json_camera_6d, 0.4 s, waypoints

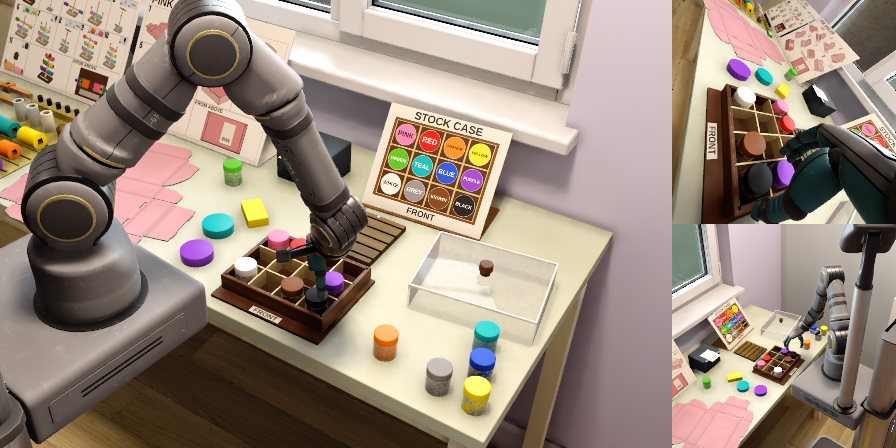R -29 87 1251, -2 81 58, -16 -57 80, 59, tips 13 3 104, 18 75 105, 3 76 105. Base. Camera 894, 2 -81 -58
{"arm": {"position": [-0.029, 0.087, 1.251], "rotation": [-0.987, 0.077, -0.140, -0.158, -0.575, 0.803], "gripper": 0.059, "thumb": [0.013, 0.003, 0.104], "index": [0.018, 0.075, 0.105], "middle": [0.003, 0.076, 0.105]}, "base": [0.000, 0.000, 0.000]}

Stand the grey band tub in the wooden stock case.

{"arm": {"position": [0.107, 0.154, 1.168], "rotation": [-0.998, 0.018, -0.052, -0.053, -0.582, 0.811], "gripper": 0.060, "thumb": [0.013, 0.003, 0.104], "index": [0.018, 0.075, 0.105], "middle": [0.003, 0.075, 0.105]}, "base": [0.000, 0.000, 0.000]}
